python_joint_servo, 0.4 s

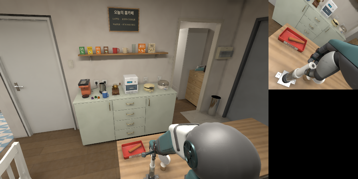R joints 11 6 136 0 0, 488 -71 217, 1 0 -100, 98 -20 1, 16, tips 15 28 124, 22 59 125, 4 60 126. Torso joints 748. Base. Camera 30 151 856, 90 -21 -39, -23 -97 0
arm.servo_j([0.200, 0.111, 2.382, -0.003, 0.000])
arm.gripper.move(0.016)
arm.move_thumb(0.015, 0.028, 0.124)
arm.move_index(0.022, 0.059, 0.125)
arm.move_middle(0.004, 0.060, 0.126)
torso.move(0.748)
base.move(0.000, 0.000, 0.000)

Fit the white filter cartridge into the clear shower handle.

arm.servo_j([0.201, 0.250, 2.404, -0.167, -0.001])
arm.gripper.move(0.001)
arm.move_thumb(0.015, 0.042, 0.121)
arm.move_index(0.021, 0.052, 0.123)
arm.move_middle(0.004, 0.054, 0.123)
